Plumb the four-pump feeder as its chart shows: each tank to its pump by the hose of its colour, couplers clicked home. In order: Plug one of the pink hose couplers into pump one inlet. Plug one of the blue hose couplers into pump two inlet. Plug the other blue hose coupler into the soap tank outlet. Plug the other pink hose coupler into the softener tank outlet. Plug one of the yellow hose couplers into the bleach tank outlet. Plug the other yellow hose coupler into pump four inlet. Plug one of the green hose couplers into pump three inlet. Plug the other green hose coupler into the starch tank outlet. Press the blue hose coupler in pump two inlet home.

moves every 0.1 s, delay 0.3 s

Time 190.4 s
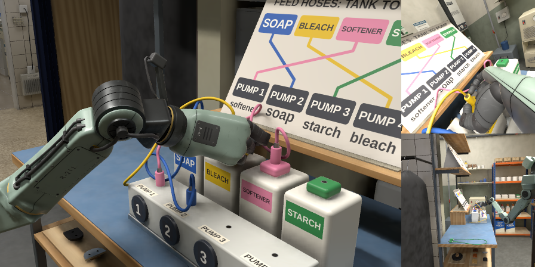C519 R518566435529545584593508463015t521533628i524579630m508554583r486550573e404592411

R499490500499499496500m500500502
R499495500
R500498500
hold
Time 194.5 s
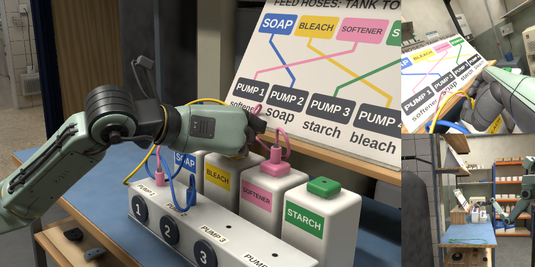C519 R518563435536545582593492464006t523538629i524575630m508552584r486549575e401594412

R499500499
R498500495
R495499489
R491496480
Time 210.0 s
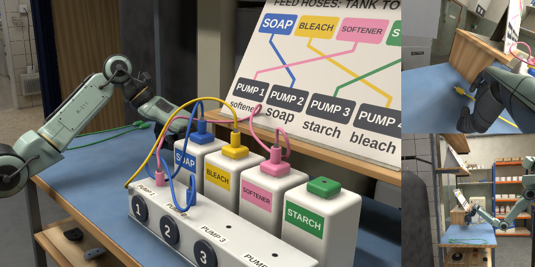C519 R490600504514597519591495459027t522524629i522588630m508553590r487549580e393593460

hold
R508504503
R516508506500501500500
R517512506
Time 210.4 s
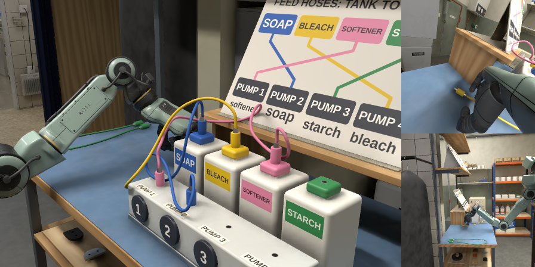C519 R492601504514597520591495459027t522524629i522588630m508553590r487549580e394593459

R515513505
R509514503
R503514500
R500512499
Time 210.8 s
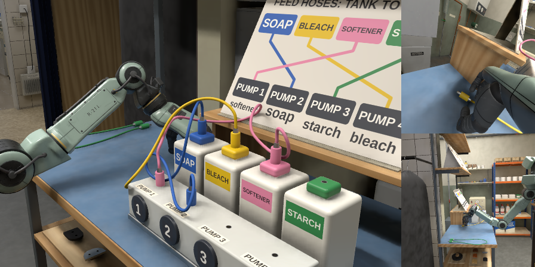C519 R498605506514597520591495458027t522524629i522588630m508553590r487549580e396591460

R500509500
R500505500
hold
Rt500502500i500498500
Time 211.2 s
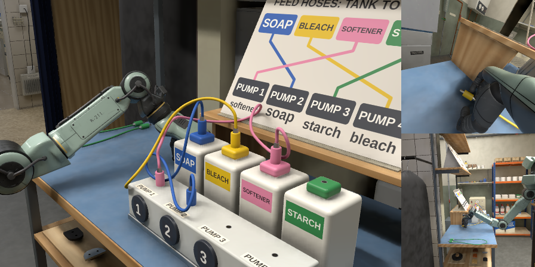C519 R500611506514597520591495458027t522524629i522588630m508553590r487549580e396591460

Rt500505500i501495500
hold
Rt500504500i501495500
Rt499503500i500495500
Ri500495500
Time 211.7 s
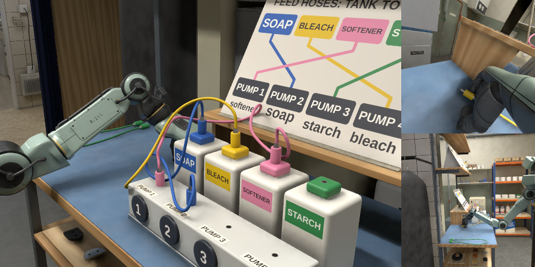C519 R499611506514597520591495458024t523526629i522586630m508553590r487549580e396591459

Rt499502500i500495500
R500501500t500503500i501495500
Rt500503500i501495500
Rt500504500i501495500
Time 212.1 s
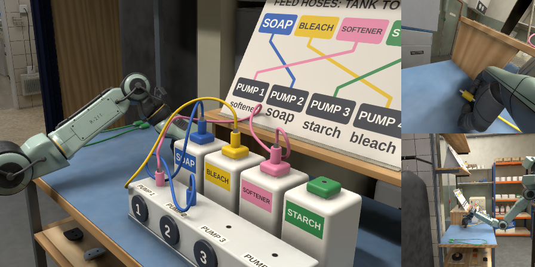C519 R499611506514597520591495458017t523530628i523580630m508553590r487549580e396591459

Rt499504500i500495500
Ri500495500
Rt500503500i501495500
Rt501502499i501497498m500500499r500500499
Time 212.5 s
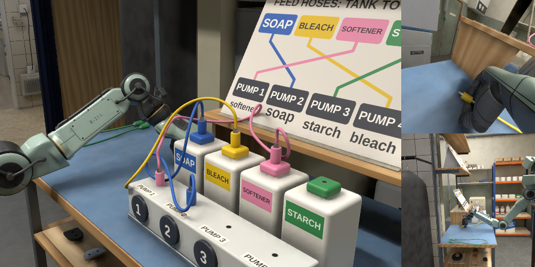C519 R499611506514597520591495458010t523534628i524573631m508553590r487549580e396591459

Rt501511495i502490493m500500497r500500497
Rt502519491i503483489m500499496r500500496
Rt502520490i504481488m500500496
R500496500t502517493i503484492m500500496r500500497
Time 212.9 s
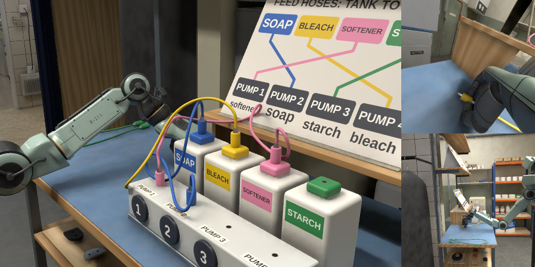C519 R499611506514597520591495458006t522536628i525570631m508553590r487549580e396591459

R499493501t502512496i501488495m500500496r500500497
R498489501t503508498i502491497m500500496r500500497
R496486502i502491496m500500496r500501497
R494485503m500500496r500501497
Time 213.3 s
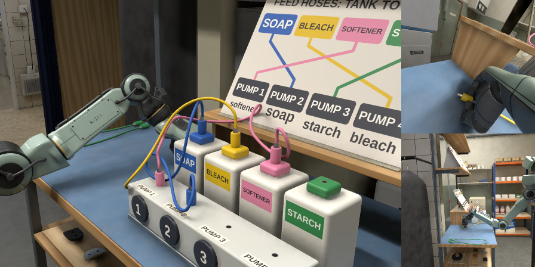C519 R499611506514597520591495458003t521539627i525569629m508552585r487549576e396591459

R494486503
R496491502t502509496m500501497r500501497
hold
hold
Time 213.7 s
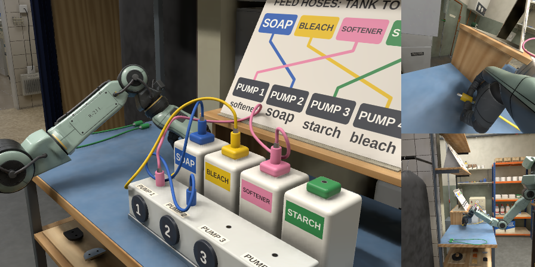C519 R498605507515597520591495458004t522538628i525569631m508553579r487550572e396591461

Rm500501499r500501498
hold
hold
R500491499
R499480499
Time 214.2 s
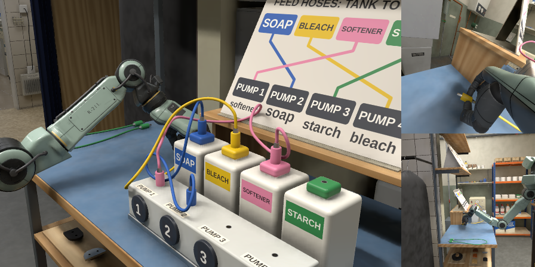C519 R497603508515597520591495458004t522538628i525569631m508554576r486551568e397590461

R498466498500499499500
R497456497500497499500
R495450495500492497500t502510496i501489494
R492447493500487496500t503513495i502487493
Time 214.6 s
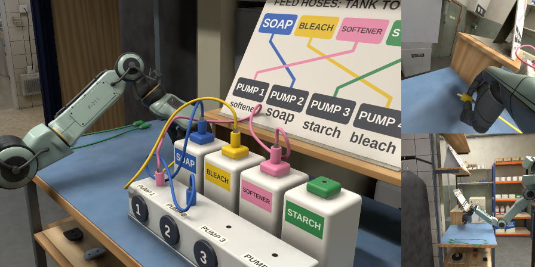C519 R496597507515597520591495458005t522538628i525569631m508554576r486551567e398589462

R489446490500484494500t502510496i502490494
R488446487500481492500t503513495i503488493
R486448485500479491500t503515494i503486492
R485450483500478490500t503517492i503484490
